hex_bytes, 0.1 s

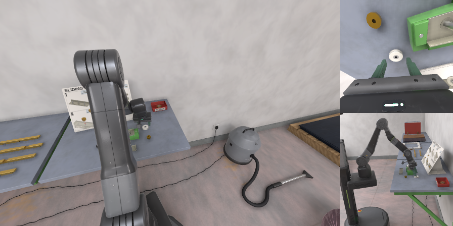R -176 600 662, -2 94 35, -100 0 -7, 56. Base. Camera 1503, 0 60 80, 100 0 0

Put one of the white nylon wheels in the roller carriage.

80D8098538008008007E6800800800
